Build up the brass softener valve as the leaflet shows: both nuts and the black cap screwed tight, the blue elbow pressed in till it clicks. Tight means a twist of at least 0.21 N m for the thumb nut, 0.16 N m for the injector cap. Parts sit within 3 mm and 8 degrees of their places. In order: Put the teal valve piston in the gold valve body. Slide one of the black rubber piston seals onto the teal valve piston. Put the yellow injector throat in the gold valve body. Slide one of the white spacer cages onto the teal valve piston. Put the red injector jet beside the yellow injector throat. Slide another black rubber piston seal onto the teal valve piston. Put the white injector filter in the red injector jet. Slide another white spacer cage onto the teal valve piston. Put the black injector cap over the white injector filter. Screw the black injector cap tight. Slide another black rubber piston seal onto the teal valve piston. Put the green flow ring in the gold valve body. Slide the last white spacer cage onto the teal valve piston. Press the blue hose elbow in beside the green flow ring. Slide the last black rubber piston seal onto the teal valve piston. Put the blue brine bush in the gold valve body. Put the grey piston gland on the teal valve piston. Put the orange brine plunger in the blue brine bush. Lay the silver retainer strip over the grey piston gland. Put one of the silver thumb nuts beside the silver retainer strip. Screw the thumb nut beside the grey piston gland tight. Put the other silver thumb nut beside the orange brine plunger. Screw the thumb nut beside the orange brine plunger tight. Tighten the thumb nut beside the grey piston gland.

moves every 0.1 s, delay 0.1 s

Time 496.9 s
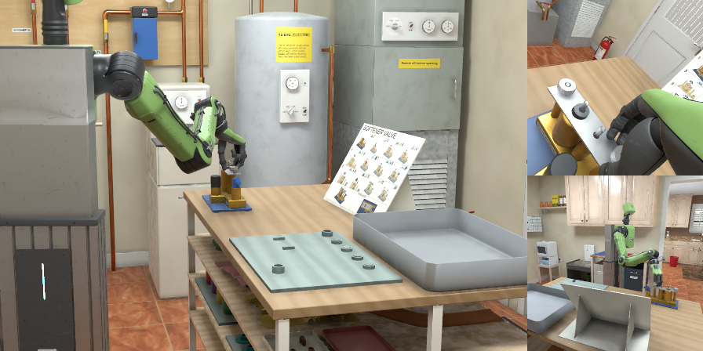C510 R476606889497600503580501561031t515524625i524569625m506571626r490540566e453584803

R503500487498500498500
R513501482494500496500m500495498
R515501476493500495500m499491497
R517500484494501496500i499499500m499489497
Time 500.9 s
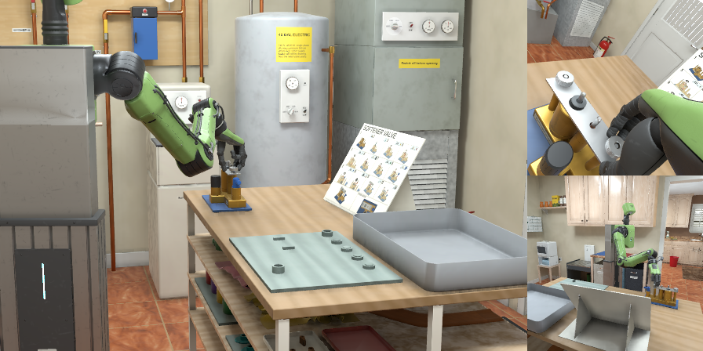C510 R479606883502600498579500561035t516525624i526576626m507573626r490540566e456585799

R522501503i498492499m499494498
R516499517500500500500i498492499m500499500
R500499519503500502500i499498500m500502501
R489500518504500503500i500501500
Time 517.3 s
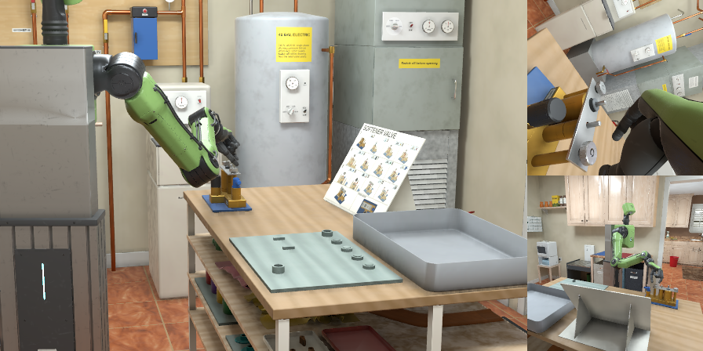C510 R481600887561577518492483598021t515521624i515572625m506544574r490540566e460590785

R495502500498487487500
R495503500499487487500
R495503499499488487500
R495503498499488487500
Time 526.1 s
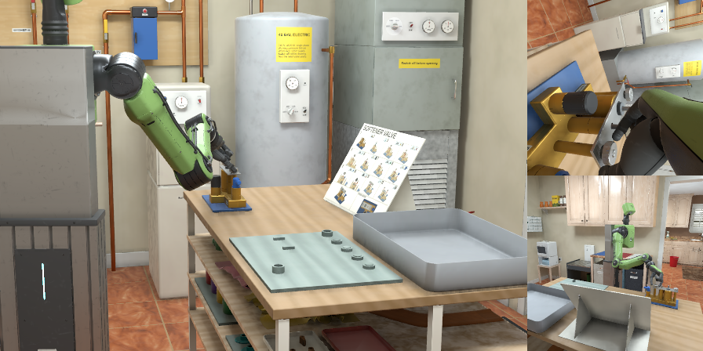C510 R479605886567573513480500598022t515521625i515572625m506543574r490540566e456591788

R500484501
R500490500
hold
hold
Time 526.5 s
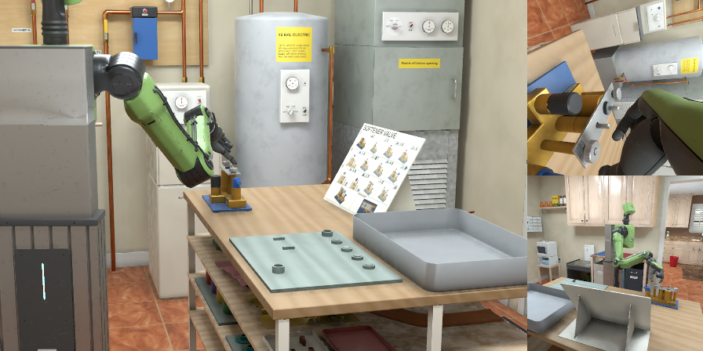C510 R479600886568573512482501598022t515521625i515572625m506543574r490540566e456590790

R500499500500500500500
Ri500500501
R500500500t500497501i500505502m500500505
Rt500487501i502515502m499504521
Rt500476500i506525500m498525543
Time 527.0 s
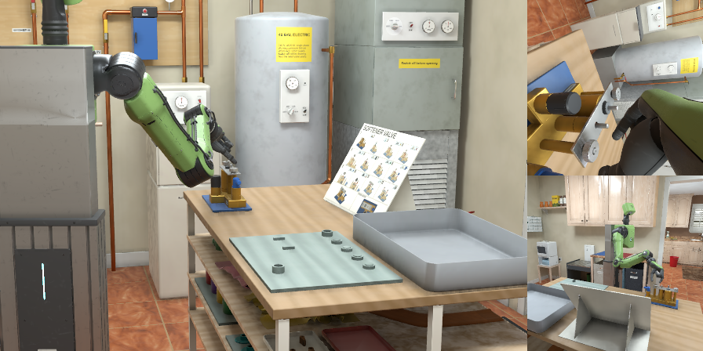C510 R479600886568573512482501598029t515517626i516579627m506543581r490540566e456590790

Rt500472498i505524498m498549545
Rt500479497i506518497m501557527
Rm502536507
Rm502519500
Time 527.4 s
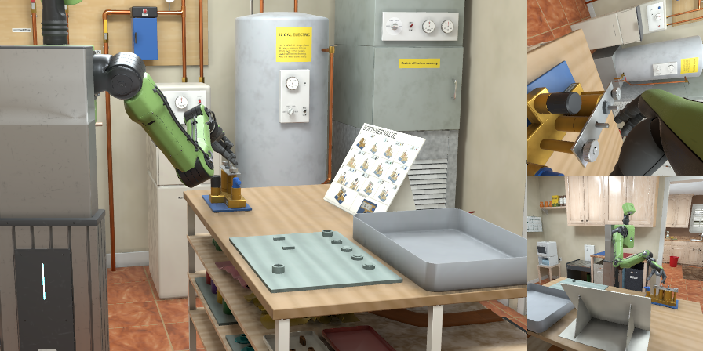C510 R479600886568573512482501598096t515489623i523605625m505600626r490540566e456590790

Rm501507500
R500499500500501501500t500504501i500495501m500494500
R500498500501503503500t500512502i500488501m500489500
R501496501502506505500t500513501i500489500m500489499
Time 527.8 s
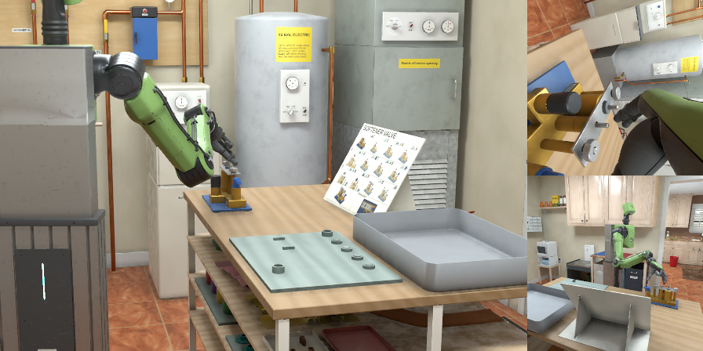C510 R479600886567574511484500599091t515493624i523598627m506598625r490540566e456590790

R502497501503509508500t500513500m500488500
R503499500503512510500t500510500i501492499m500488500
R504500500503513511500t500512500i500489500m500488500
R504500500503513511500t500513500i500488500m500488500
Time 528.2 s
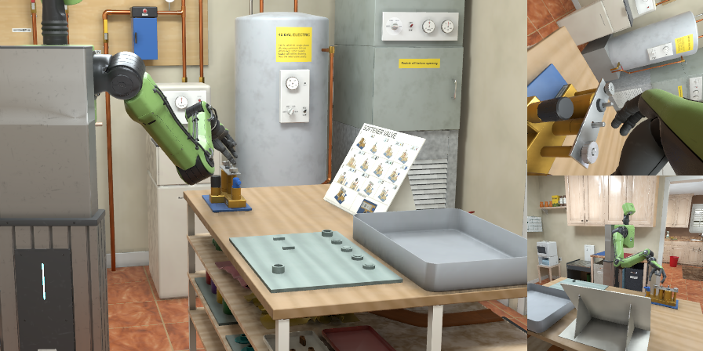C510 R480599886557582504501494600062t515508625i524586625m506584625r490540566e457588793

R503500500504514511500t500510500i500488500m500488500
R503500499503514511500t500509500i500493500m500495500
R503500500503514510500t500502500i500495500m500496500
R503501500504514510500t500503500i500496500
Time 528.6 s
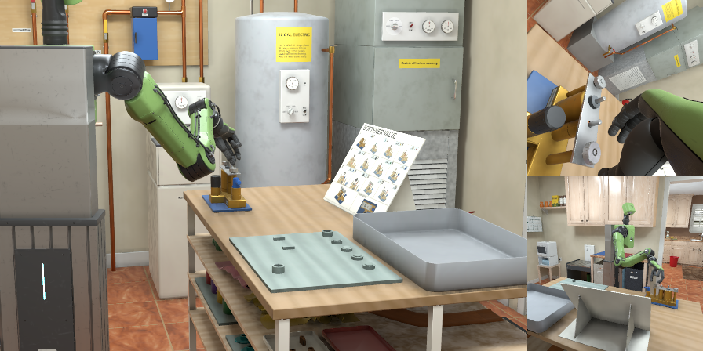C510 R480600886544590498522491597040t515519625i524575625m506574625r490540566e457586796

R503501500504514510500t501503499m500497499
R502500500503514510500t501516497i499492499m500492498r500500498
R501501500503514510500t500504500i500498500m500498500r500501500
R501501500504514510500t500497501i500502500m500502501r500500501
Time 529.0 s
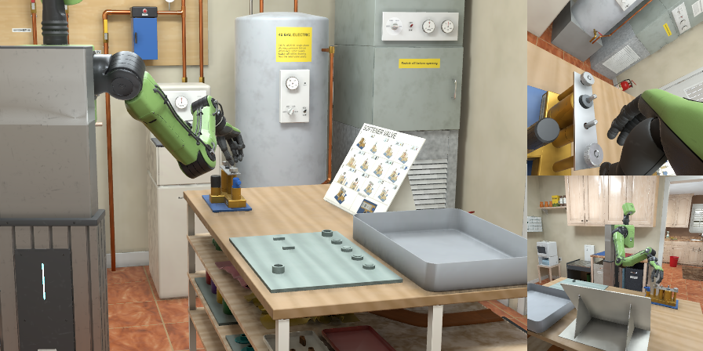C510 R481600886529596495544491590024t516529623i523568625m506568624r490540565e457585798

R501501500504514509500r500500501
R502501500503515509500
R501502500503515509500t500499500
R500501501503515509500
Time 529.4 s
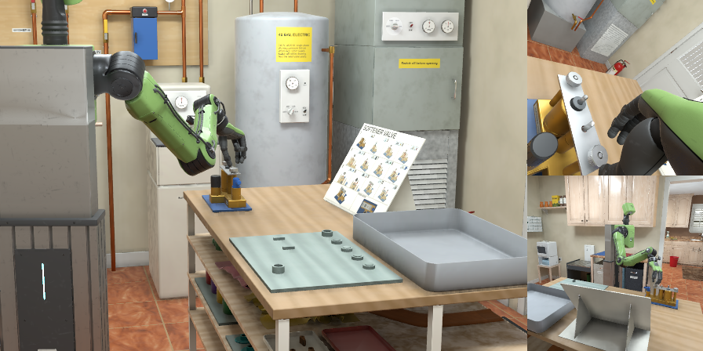C510 R481601886516599496561494579035t515522625i523572625m506572625r490540566e457584800

R500501501503514509500
R500501501503514508500
R500501500502511506500
R500501500502508504500
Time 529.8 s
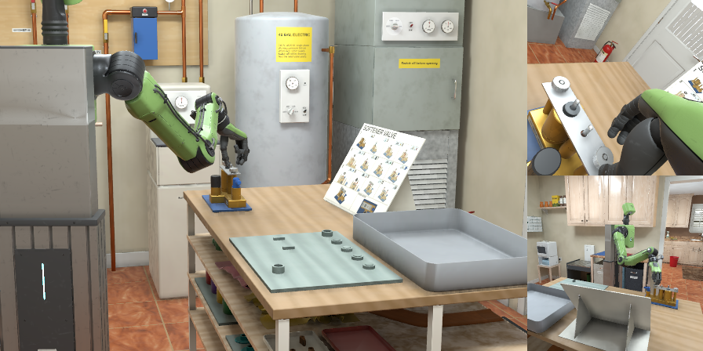C510 R480602886502600498578499563035t515522624i523572625m506572625r490540566e456582803

R500501500501505502500
hold
R499499500500500500500
hold
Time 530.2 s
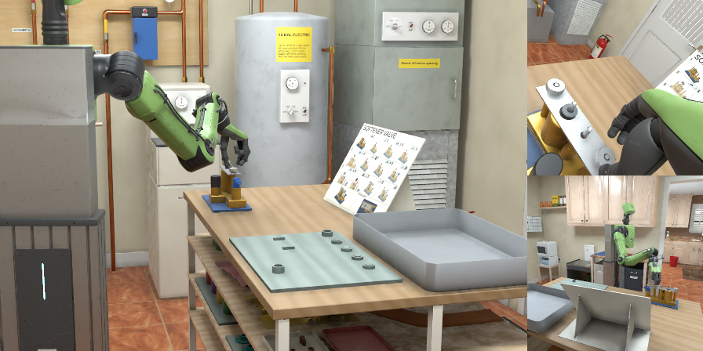C510 R480602886500600499580500560035t515522624i523572625m506572625r490540566e456582803

R500501500
R500505500
R500509499
R499511499500499500500
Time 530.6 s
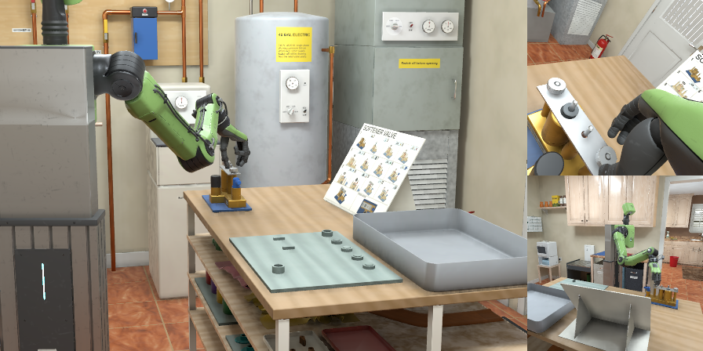C510 R480604886500600499580500560035t515522624i523572625m506572625r490540566e456582802

R499510499
R499506500
hold
hold
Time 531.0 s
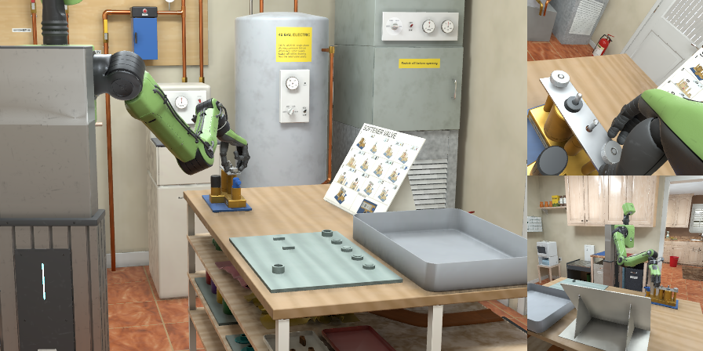C510 R480607886500600499580500561035t515522624i523572625m506572625r490540566e455583801

hold
R499500502496490496500
R497500503492482493500t500505500i500496500m500496500
R497499503494487495500i500495500m500495500
R499499502498495498500t500505500m500495500
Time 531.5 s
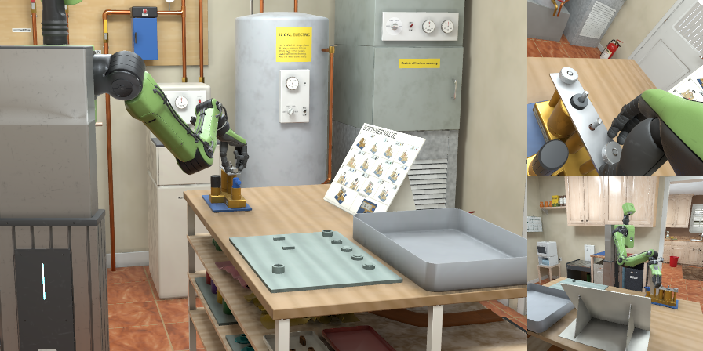C510 R479607887507600493569501572031t515524625i523570625m506570625r490540566e455583803

R500500500t500505500i500495500m500495500
Rt499500500i500495500m500495500
Ri500495500m500499500
Ri500495500
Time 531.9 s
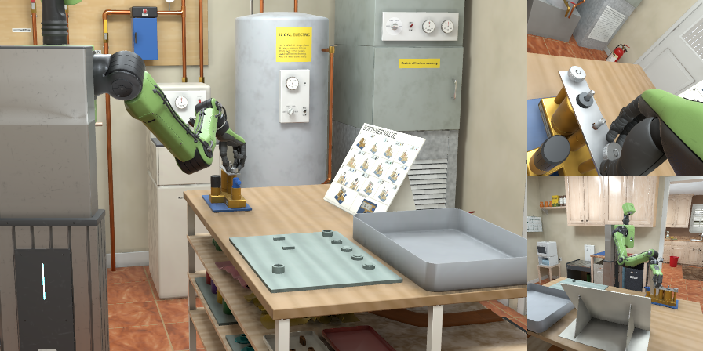C510 R479607887508599493568500574023t515526625i523564625m506566626r490540566e455583802

R500500500i500495500m500500499
Rt500502500i500499500m500499500
Rt501517495i499494497m500492497r500500499
Rt503531489i498487495m499485494r500500497
Rt504539482i497481492m499481491
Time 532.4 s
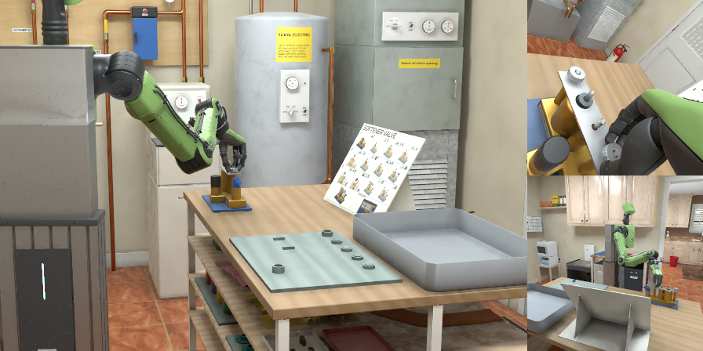C510 R479607887508599493568500574021t515527625i524561625m506565625r490540566e455583803

Rt504539481i497481492m499480490r500500497
Rt504541479i496481492m500478489r500500497
R501499500501502501500
R504499497505512504500i496483492r500500497
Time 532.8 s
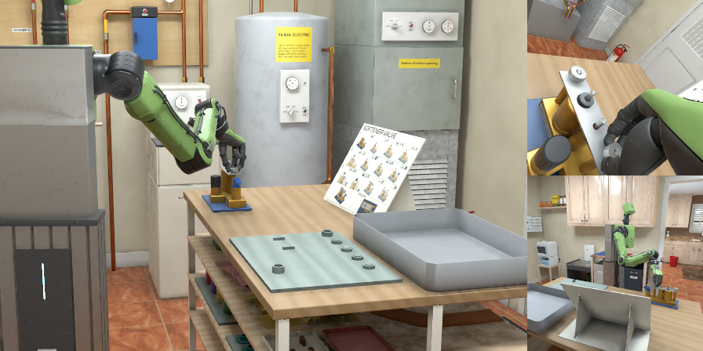C510 R479607887507599493568500573016t516530624i524558624m510565625r490540561e454583802

R507499493509522508500
R508500489513528509500t506541478r500501497
R508500488514527509500i496485493m493476488
R508500489509518506500
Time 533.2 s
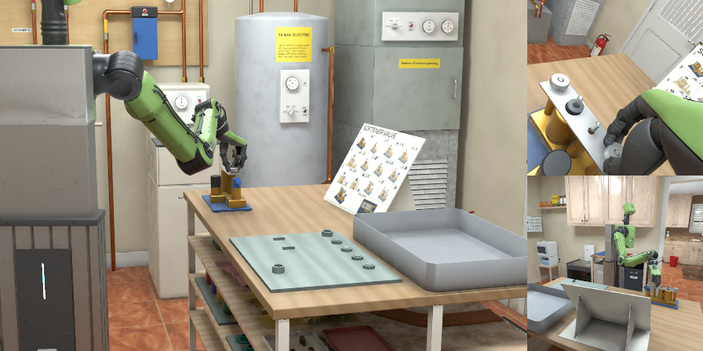C510 R479607887496600508587499550015t513531623i526557624m512567625r490541558e456584799

R507500490503508502500i495484492m494476489r500501498
hold
hold
R505499495500502500500
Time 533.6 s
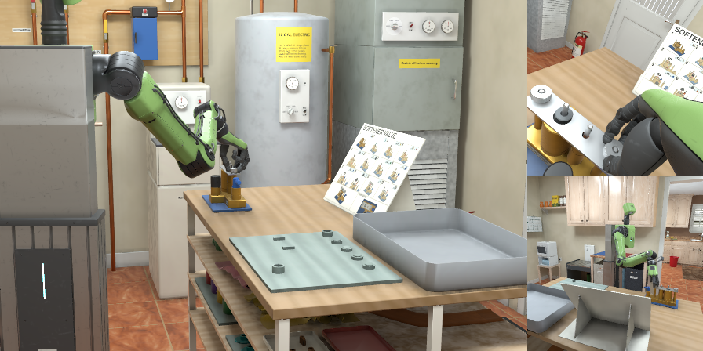C510 R479607886494599515591500541016t515532623i527559625m505566625r490542556e457585798

R504499498501502501500t504531487i494485494m500482492r500501500
Rt501511497i498495499m500494498
R504499497t500499500i500501500m500501500r500499500
R503499498t500499500i500502500m500502500r500499500
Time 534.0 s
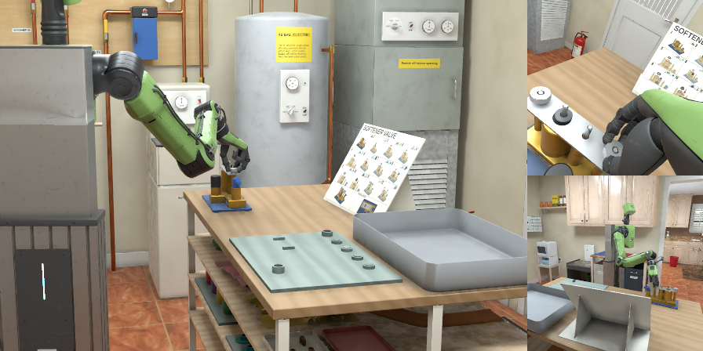C510 R480607886493598516592500540018t515530624i528560625m505566625r490543556e457585798

R502499498500500500500t500499499i500503499m500504500
Rt499499499i500503499m500505500
R500500500t499494500i499510500m501507500r500499504
Rt499494500i497511500m501503500r500499505
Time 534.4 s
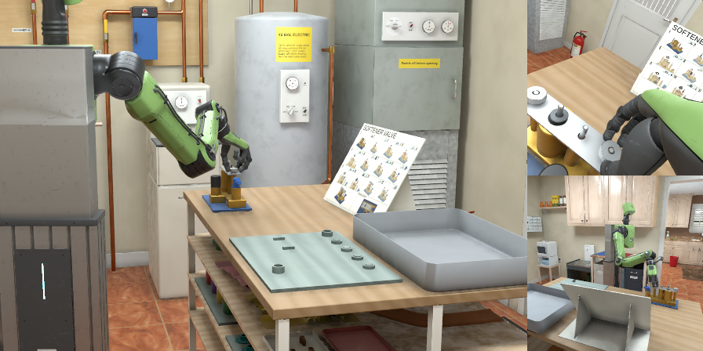C510 R481607885493599516592500540027t515526624i528565625m505570625r490542556e457585798

Ri497506500r500499505
Rt500499500i497501500m501499500r500499506
hold
R500500499r500500504
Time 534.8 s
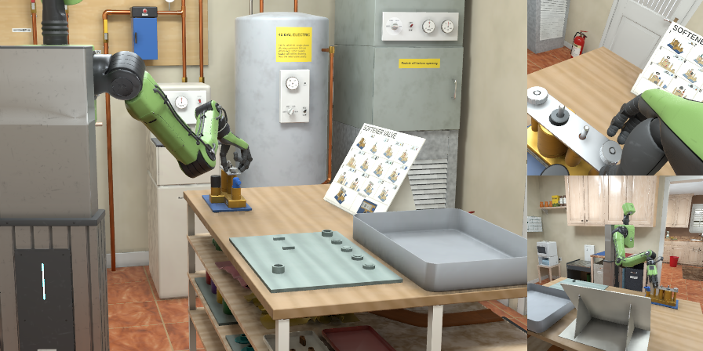C510 R480607886493599516592500540037t514521624i525573625m506572625r490540562e457585798

Ri500499500
hold
hold
R500499503492489496500
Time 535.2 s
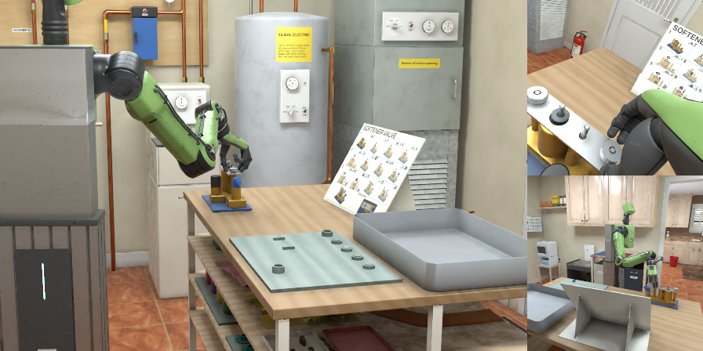C510 R480607886493599516592500540036t514521624i524572625m506572625r490540566e457585798

R499499505485477492500
R497499506484472489500
R496500504487473490500t501503500i500497500m500496500
R497500502493483493500t501504500i500496500m500495500
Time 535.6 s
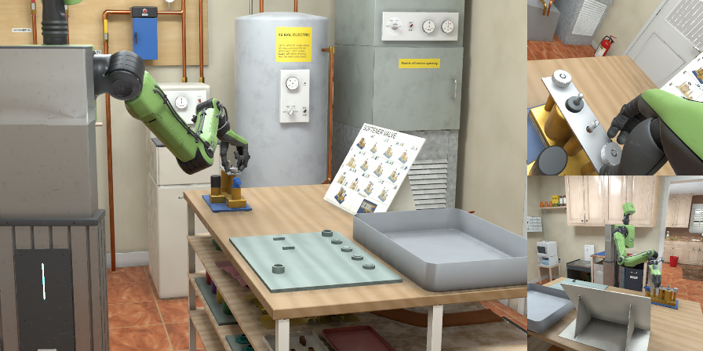C510 R480607887503600496575500566036t514521624i524572625m506572625r490540566e455583802

Ri500496500m500495500
Rt500503500i500496500m500495500
Rt500503500i500496500m500495500
Ri500496500m500495500
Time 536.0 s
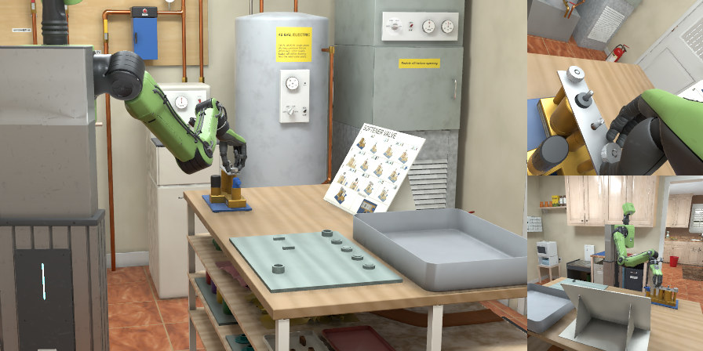C510 R480607887508599493568500574025t515525624i524566625m506565626r490540566e455583802

Rt500498500i500496500m500500499
Ri500496500m500500499
Ri500496500
Ri500496500
Rt501509499i499497499m500496499
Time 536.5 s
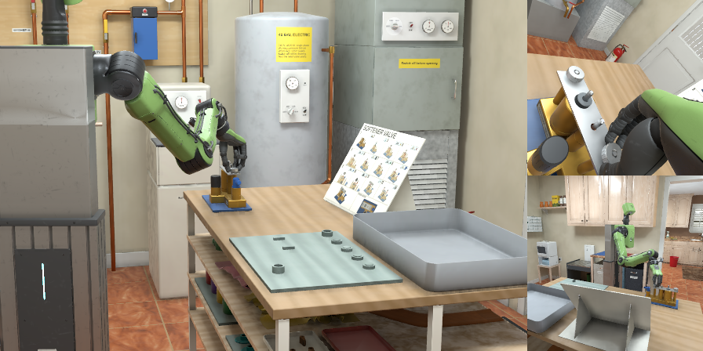C510 R480607887508599493568500573025t515523624i524561625m506565625r490540566e455583802

Rt502526493i497489496m499488496r500500497
Rt504538484i496482492m499482491
Rt503530489i497486494m499486493r500500497
Rt503530489i498484494m500484493r500500497
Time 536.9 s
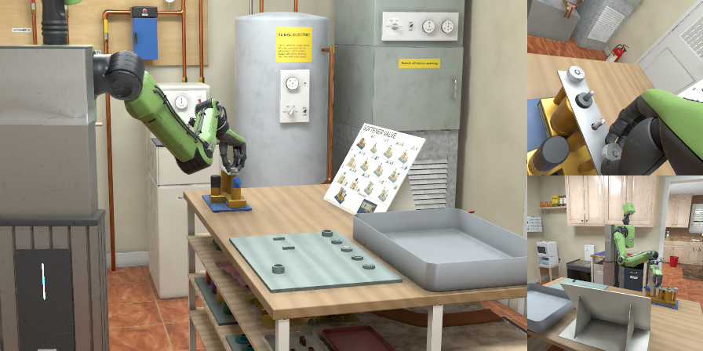C510 R480607887508599493568500573019t515528624i523560625m506563625r490540563e455583802

Rr500500497
R500499499500502501500t503530488r500500497
R502499497504512504500
R505500494509522508500r500501497
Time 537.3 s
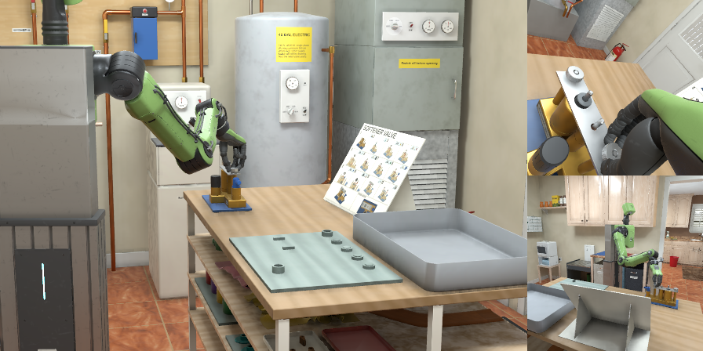C510 R480607887504600495573500568018t515528624i525559625m507564625r490540560e455583802

R505500491513527509500
R505500489514527509500t505534485i495483493m498481491r500501498
R506500490509518506500t506537483i495481491m497478489r500501498
R505500491503508502500t508540480i495478489m497475487
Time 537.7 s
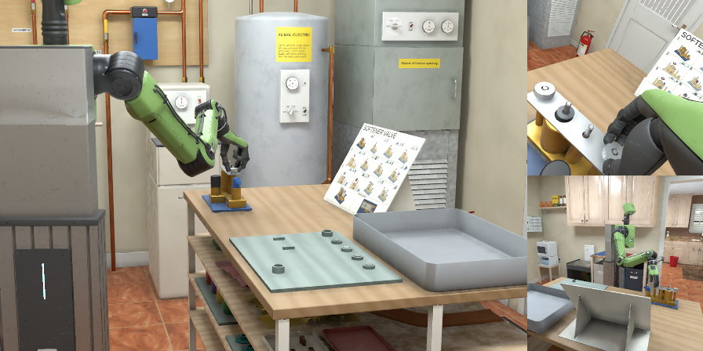C510 R480607886494599514591500541019t513529624i525560625m508564625r490542557e457584799

R504500492500502500500m497476488r499501499
Rt506541479i496476489m501480490
R501499497t502542478i504472488m502488494
R499498504501500500500t503539480i504475489m501493496r500501500
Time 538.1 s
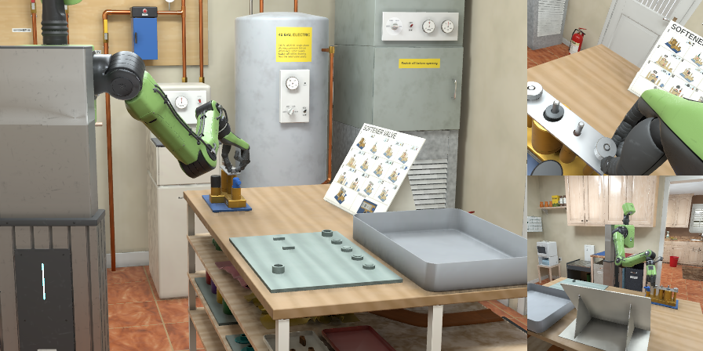C510 R482607882494599513592500539000t513544619i517556623m504548618r489543556e458585797

R495499511502499501500t507526486i502480492m501494499
R491498511502499501500t501509496i499488495m500500501r500499502
R488498507t498485507i497503500m501514505r501497506
R490498502501499500500t498466512i498514501m500520506r500499507
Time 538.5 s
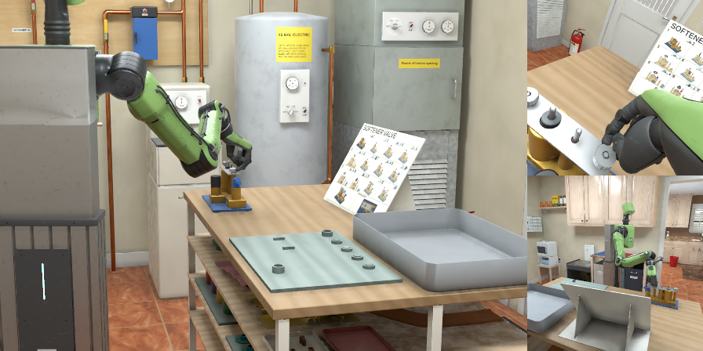C510 R483607885493599514592501538000t517560612i526557624m505547619r490542557e458584798

R492499503t499466511i500514500m501523506r500499508
Rt497466509i499511500m502521504
R500507501t498471505i499505500m501509501
Rt499470505m500501500
